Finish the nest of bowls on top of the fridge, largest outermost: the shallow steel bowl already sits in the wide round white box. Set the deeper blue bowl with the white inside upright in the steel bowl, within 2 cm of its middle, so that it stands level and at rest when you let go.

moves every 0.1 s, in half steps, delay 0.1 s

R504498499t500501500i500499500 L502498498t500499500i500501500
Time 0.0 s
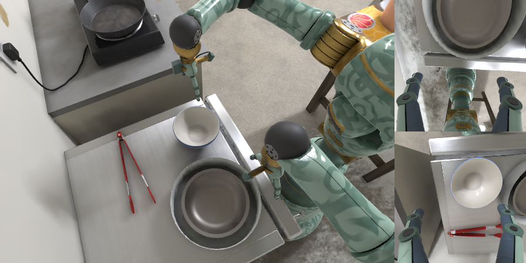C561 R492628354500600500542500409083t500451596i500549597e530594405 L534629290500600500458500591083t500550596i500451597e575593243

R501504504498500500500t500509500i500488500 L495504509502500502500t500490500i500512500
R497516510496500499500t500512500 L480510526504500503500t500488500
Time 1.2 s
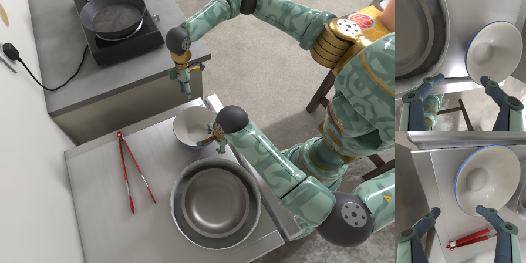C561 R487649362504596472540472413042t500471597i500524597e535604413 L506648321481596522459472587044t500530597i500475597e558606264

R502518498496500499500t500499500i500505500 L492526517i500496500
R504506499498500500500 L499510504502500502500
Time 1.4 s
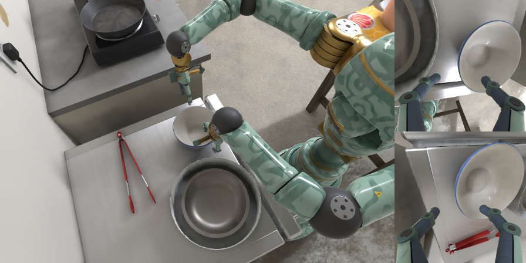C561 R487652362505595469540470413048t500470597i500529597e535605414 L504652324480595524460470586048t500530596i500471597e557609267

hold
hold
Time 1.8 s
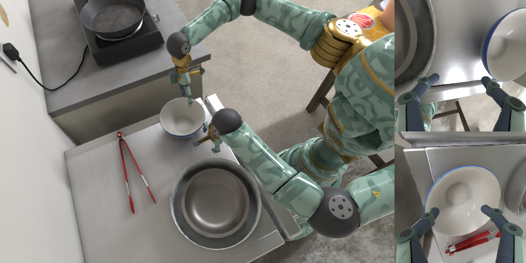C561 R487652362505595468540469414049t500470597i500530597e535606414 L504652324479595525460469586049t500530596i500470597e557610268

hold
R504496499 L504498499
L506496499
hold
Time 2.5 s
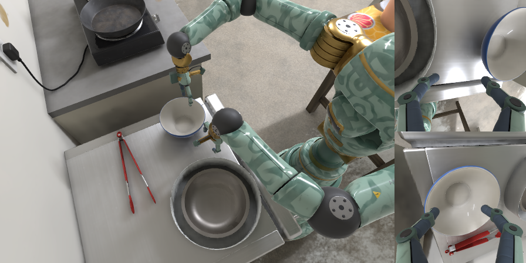C561 R487652361505595468540469414049t500470597i500530597e535606414 L504652324479595524460469586049t500530596i500470597e557610268

R485498510500496500500 L488500513500496502500
R469498518500494500500 L479498523499492504500
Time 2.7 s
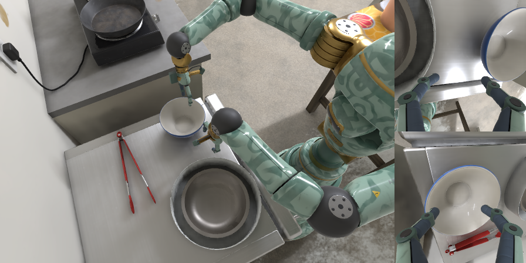C561 R486652362505595469540469414049t500470597i500530597e535606414 L504652325479595524460469586049t500530596i500470597e557610268

R458498525500492500500 L472498531499488508500
R456498528500490500500 L470498532499488510500
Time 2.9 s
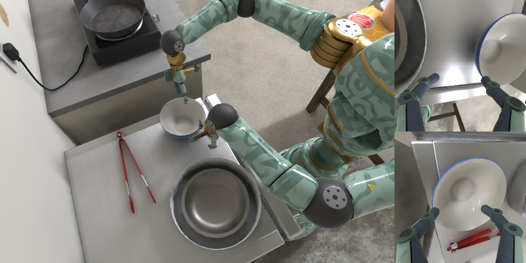C561 R482652364506595469542469415049t500470597i500530597e534606412 L500652328476594523457468585049t500530596i500470597e556610272

R460498525500490500500e476492469 L472498531499490508500
R469498518500492502500e482492471 L479498523499492504500
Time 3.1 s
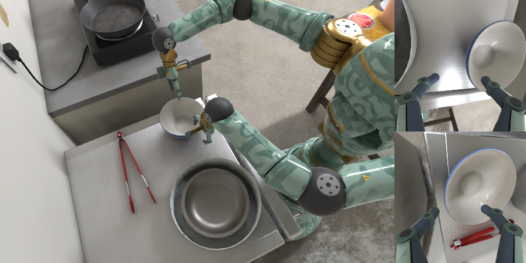C561 R477652368508595469546469417049t500470597i500530597e531606409 L497652332472594522455467583049t500530596i500470597e554610277

R485496508e485502480 L490498513500496502500
L500498502500498502500
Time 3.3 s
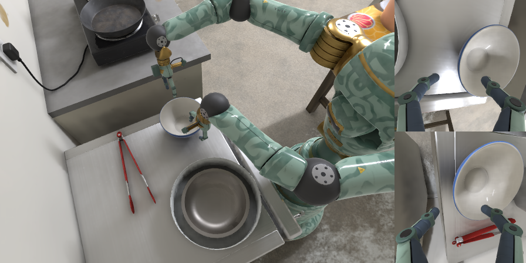C561 R473652369508595469548469418049t500470597i500530597e529605407 L494652334470593521453467582049t500530596i500470597e553610281

R504498499
hold
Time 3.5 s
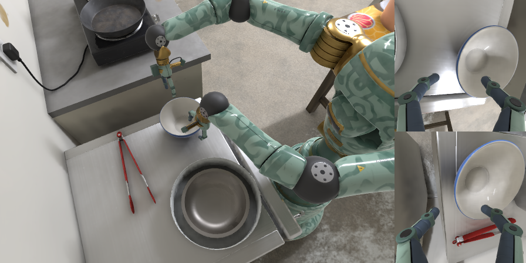C561 R473652370508595469548469418049t500470597i500530597e529605406 L494652334470593520452467581049t500530596i500470597e553610282

R504504499t500505500i500495500 L502502500t500495500i500505500
R507522495 L501522504
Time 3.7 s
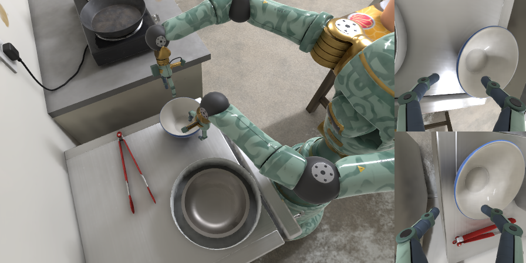C561 R473652370508595469548469418049t500470597i500530597e529605406 L494652334470593520452467581049t500530596i500470597e553610282

R507538491i500495500 L499540506t500495500i500505500
R507546491t500505500i500495500 L499546508t500495500i500505500
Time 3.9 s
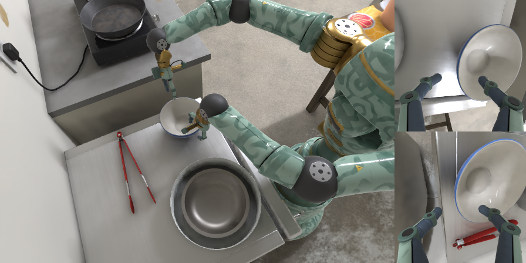C561 R474656369508595469548469418041t500474597i500526597e529606406 L494656335470593520452467581041t500526596i500474597e553611283

R509544491t500505500i500495500 L499546506t500495500i500505500
R509534493t500505500i500495500 L501534504t500495500i500505500
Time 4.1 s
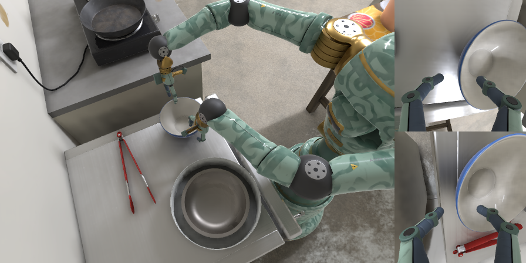C561 R474661368508595469548469418036t500476597i500524597e529608406 L493661336470593520452467581036t500524596i500476597e553614284

R507522495t500505500i500495500 L502522502t500495500i500505500
R504510497t500506500i500495500 L502510500t500495500i500505500
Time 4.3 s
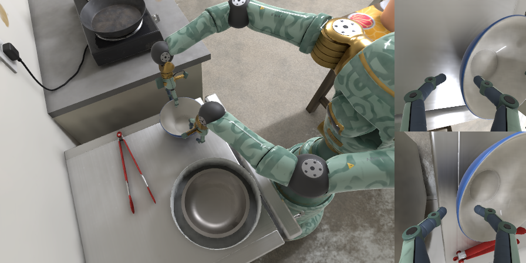C561 R475665367508595469548469418029t500480597i500520597e528610405 L493665336470593520452467581029t500520596i500480597e553617286

Rt500506500i500495500 Lt500495500i500505500
Rt500506500i500495500 Lt500496500i500505500
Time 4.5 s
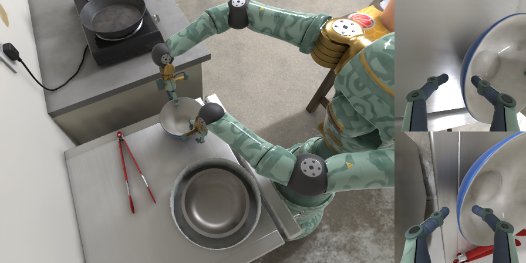C561 R475666367508595469548469418024t500483597i500518597e528610405 L492666337470593520452467581024t500517596i500482597e553617287

Rt500506500i500495500 Lt500496500i500505500
Rt500506500i500495500 Lt500496500i500505500
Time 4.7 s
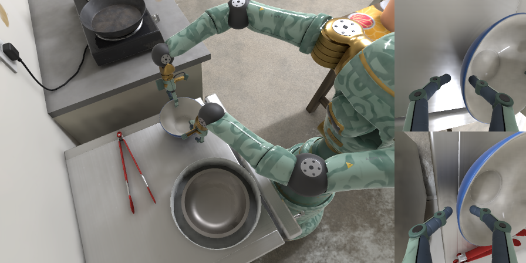C561 R475666367508595469548469418018t500486597i500515597e528610405 L492666337470593520452467581019t500515596i500485597e553617287

Rt500506500i500494500 Lt500496500i500506500
Rt500506500i500494500 Lt500496500i500506500
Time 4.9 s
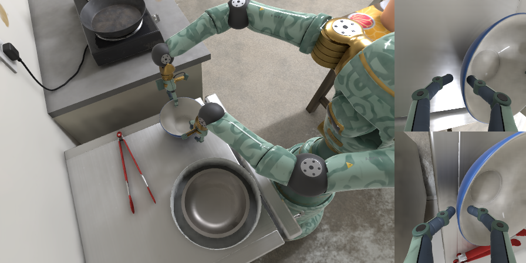C561 R475666367508595469548469418011t500490597i500512597e528610405 L492666337470593520452467581013t500512596i500488597e553617287

Rt500500499i500494500 Lt500496500i500506500
Ri500494499 Lt500496500i500506499
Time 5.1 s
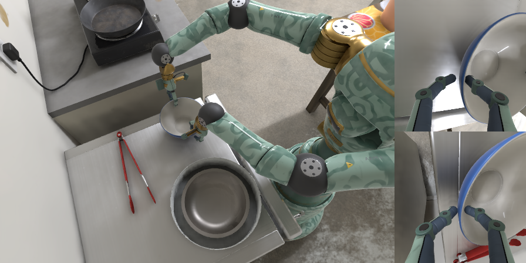C561 R475666367508595469548469418006t500492597i500509597e528610405 L492666337470593520452467581008t500510596i500491597e553617287

Ri500494500 Lt500496500i500506499
Rt500502500i500497499 Lt500499500
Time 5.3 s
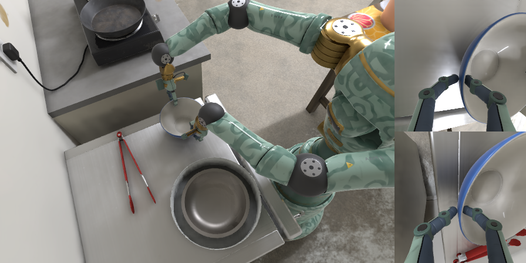C561 R475666367508595469548469418005t500491596i500507597e528610405 L492666337470593520452467581004t500509597i500494597e553617287

Rt500515493i500481488 Lt500490495i500515492
Rt500524484i500469472 Lt500479486i500528477
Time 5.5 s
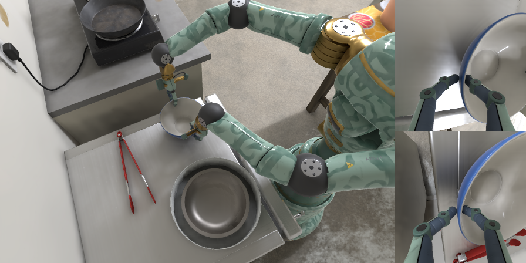C561 R475666367508595469548469418001t500493596i500505597e528610405 L492666337470593520452467581003t500509597i500494597e553617287

Rt500527478i500466462 L504498501t500471476i500535461
Ri500466463 Li500531467
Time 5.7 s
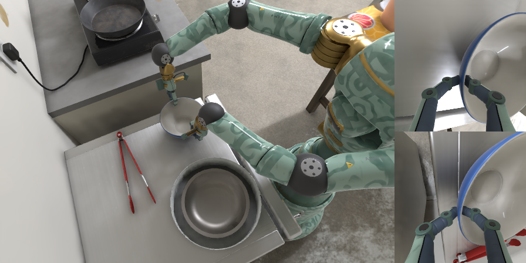C561 R475666367508595469548469418000t500494595i500505596e528610405 L492666337470593520452467581000t500507596i500498595e553617287

Li500530469
Ri500466464 Lt500474478
Li500531469
R504490501 L504492497
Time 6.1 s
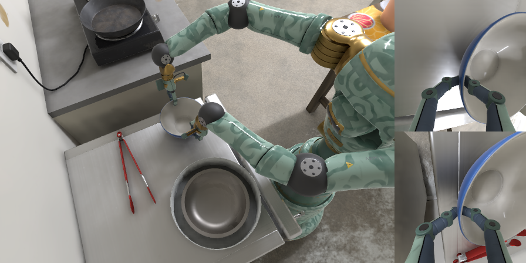C561 R475666367508595469548469418000t500494595i500505596e528610405 L492666337470593520452467581000t500506595i500498594e553617287

R504480499 L504482497
R504468499t500522482i500466463 L504468497
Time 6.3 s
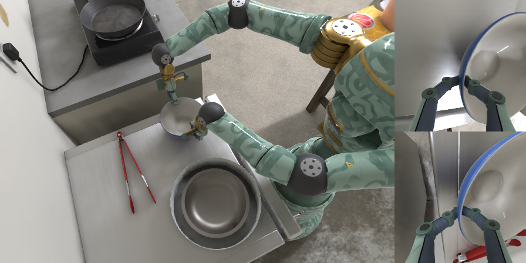C561 R475665367508595469548469418000t500497594i500504596e529610405 L492665337470593520452467581000t500506595i500498595e553616286

R504458497 L507458495
R505456493 L507456491
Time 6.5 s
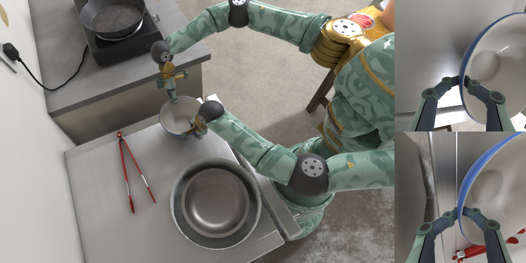C561 R475662367508595469548469418000t500497594i500504596e529609406 L492662337470593520452467581000t500506595i500498595e553615286

R507460491 L508460487
R505470493 L507472491
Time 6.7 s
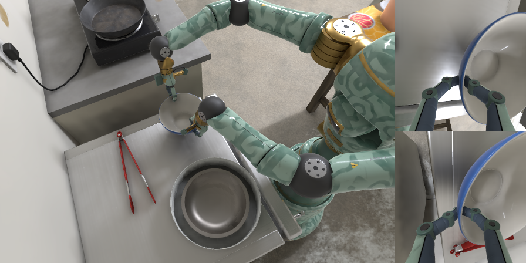C561 R475658366508595469548469418000t500497594i500504596e529608406 L493658336470593520453467582000t500506595i500498595e553613285

R504486497 L507486495
hold
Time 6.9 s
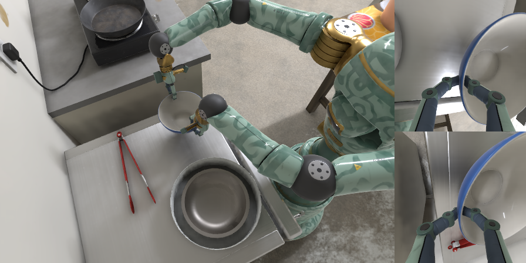C561 R475654365508595469548469418000t500497594i500504596e529607406 L493655335470593520453467581000t500506595i500498595e553611283

hold
R504494497 L505496495
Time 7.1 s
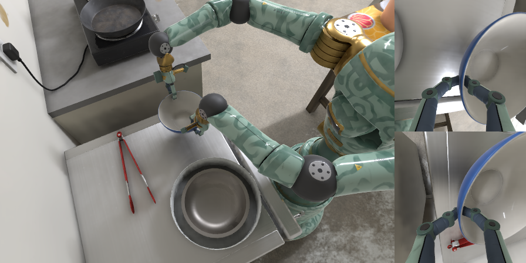C561 R475654365508595469548469418000t500497594i500504596e529607406 L493654335470593520452467581000t500506595i500498595e553611283

R511484481e495488493 L511484479
R517472464 L517472460
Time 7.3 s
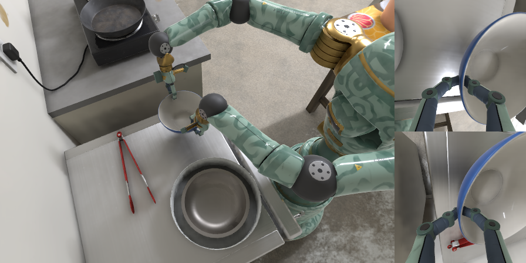C561 R475654365508595469548469418000t500497594i500504596e529607406 L493654335470593520452467581000t500506595i500498595e553611283

R526468443502502500500 L524468441500502500500
R532468428 L530470425
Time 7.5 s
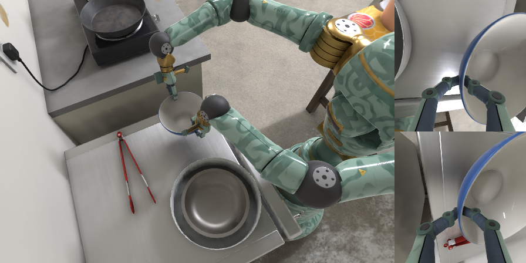C561 R477652361508595469548469418000t500497594i500504596e529605406 L495652331470593520452467581000t500506595i500498595e554610278

R535472418500502500500 L535474416500502500500
R538478412500504500500 L536478410500504500500
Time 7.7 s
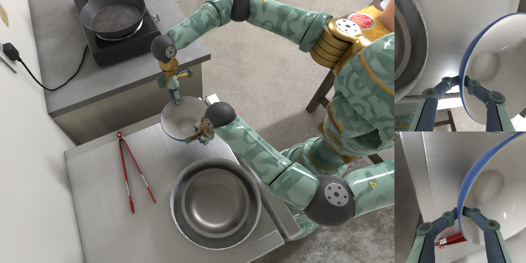C561 R481648351508595469547469417000t500497594i500504596e527603403 L498648321470593521453467582000t500506595i500498595e558607265

R540484410e481486461 L537484406
R540488408500502500500e480482455 L537488406500502500500
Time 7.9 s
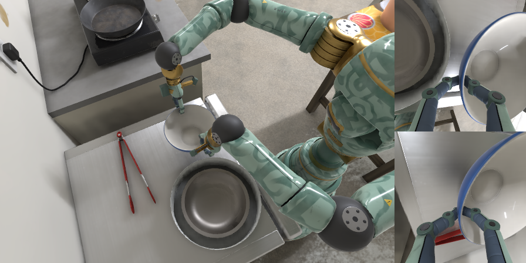C561 R484646344507595469546469417000t500497594i500504596e526602402 L501646313470593521454467583000t500506595i500498595e560607261

R540492408500504500500 L539492406500504500500
R540496408 L537496406
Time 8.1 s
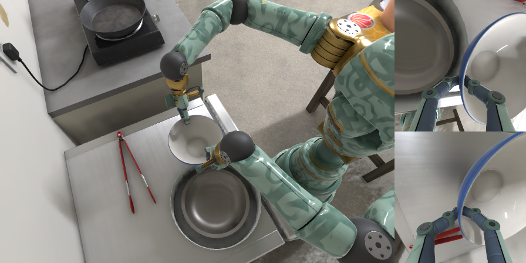C561 R488645334507595469545469416000t500497594i500504596e524600397 L505645303470593521455467583000t500506595i500498595e565607252

R540502408500504500500 L537502406500502500500e556500443
R540508410 L536508408500504500500
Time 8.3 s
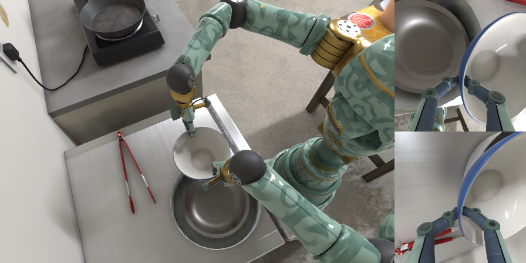C561 R492645324507595469544469416000t500497594i500504596e522600392 L509645293471593522456467584000t500506595i500498595e571607245

R537516418 L533516416
R531522430500502502500 L530522427
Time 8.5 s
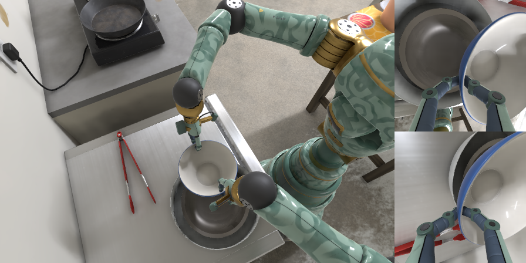C561 R496646314507595469543469415000t500497594i500504596e520599385 L512646283471593522457467584000t500506595i500498595e578607239

R525526449 L523524445i500531470
R519526466 L517524464500502500500
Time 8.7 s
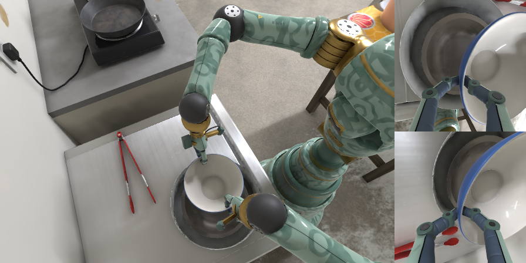C561 R499648306506595469543469415000t500497594i500504596e519600379 L515649275471593522458467584000t500506595i500498595e584609235

R510516483 L508516483
L503504494
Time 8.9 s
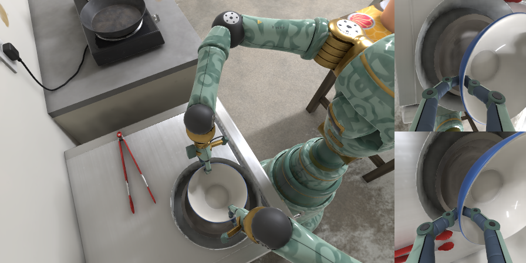C561 R501652301506595469543469415000t500497594i500504596e518601375 L517652270471593523458467585000t500506595i500498595e587611233

hold
R502498502
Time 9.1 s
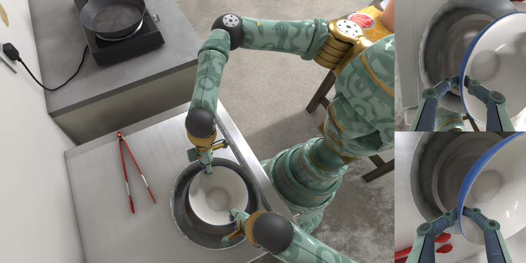C561 R502652301506595469543469415000t500497594i500504596e518601374 L517652269471593523459467585000t500506595i500498595e587611233

R502500502 L502500502
R497512504 L498512502
R495526505e499508494 L496524503
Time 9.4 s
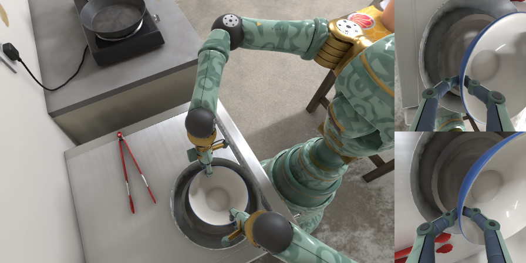C561 R501653301505595469543469415000t500497594i500504596e518602374 L517653269471593523459467585000t500506595i500498595e587612233

R495532505t500522483i500466462 L496532503t500473477i500530470
R497532504 L497532504
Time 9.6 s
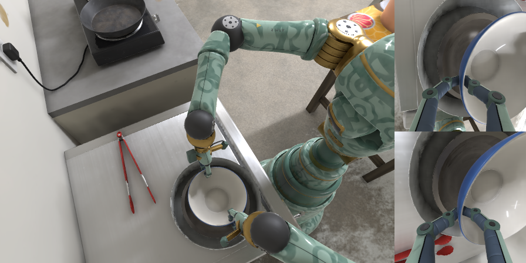C561 R501656301506595469543469415000t500497594i500504596e518603374 L516656270471593523459467585000t500506595i500498595e586613233

R499530504 L500528502
R501524504 L502522502
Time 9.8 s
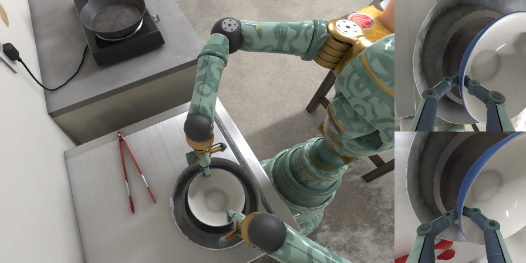C561 R500659301506595469543469415000t500497594i500504596e518604374 L516659270472593523458467585000t500506595i500498595e586614234

R501518504 L502518502
R501512504 L502512502
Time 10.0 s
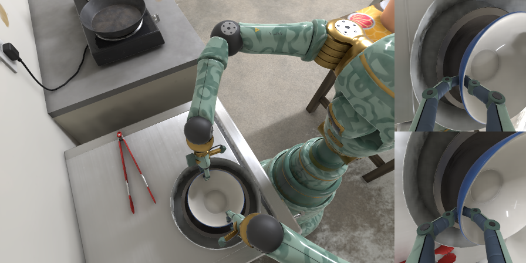C561 R500662301506595469543469415000t500497594i500504596e518605373 L516662270471593523458467585000t500506595i500498595e586616234

R501506504
hold
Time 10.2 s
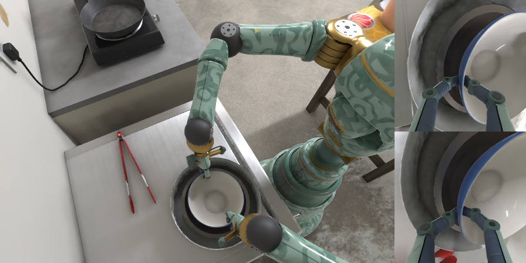C561 R500663301506595469543469415000t500497594i500504596e517606373 L516664270471593523458467585000t500506595i500498595e586616234

R502500502
hold
Rt500517488i500470473 Lt500478484i500525480
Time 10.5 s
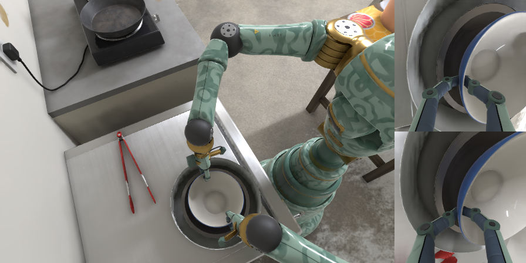C561 R500664301506595469543469415000t500497594i500504596e517606373 L516664270471593523458467585000t500506595i500498595e586616234

Rt500506497i500487494 Lt500492496i500510495
R501498504t500499500i500501500 Lt500501500i500499500
R501496504t500497500i500503500 L500496500t500503500i500497500
R502494502t500495500i500504499 L500494500t500504500i500495500
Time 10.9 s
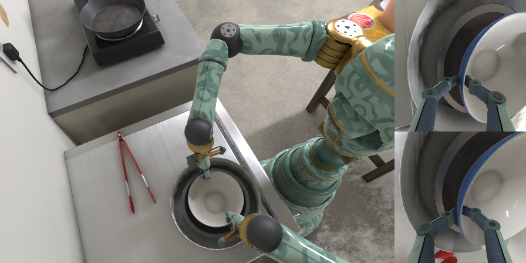C561 R500664302505595469543469415000t500495595i500506597e517606373 L516664270471593523458467585000t500508596i500498595e586616234

R502488502t500487501i500511499 L502488500t500510500i500485501
R501480504t500490502i500511500 L504480499t500510500i500487501
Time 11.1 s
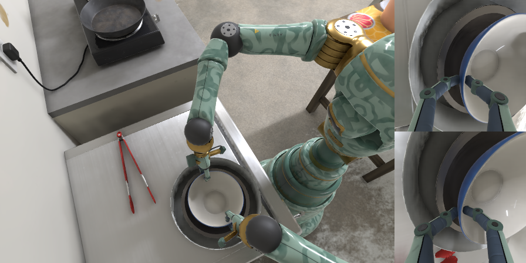C561 R500663302506595469543469415004t500493594i500508596e518606373 L516663270471593523458467585003t500510596i500496595e586616234

R499464508i500508500 L506464497t500505500
R497448510t500498501i500503501 L507448493
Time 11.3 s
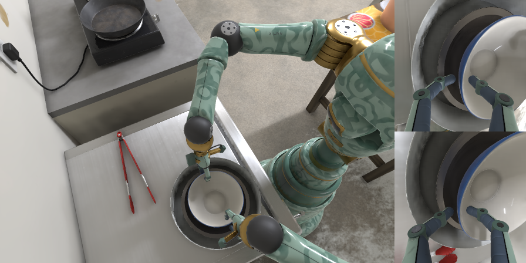C561 R500660302506595469542469415021t500484596i500516596e518604375 L516660269471593523458467585022t500518596i500485596e587614233

R496434512t500499500 L508432489
R496424514t500499500e507466509 L510424489
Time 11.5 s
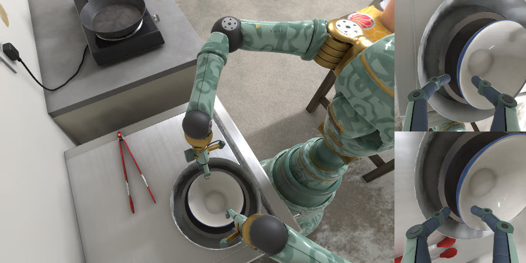C561 R499656303505595469543469415023t500483596i500517596e518603375 L517656268471593523458467585024t500518596i500483596e587613233

R496426514e505466507 L510428489
R498438514e505474507 L508438489t500500501
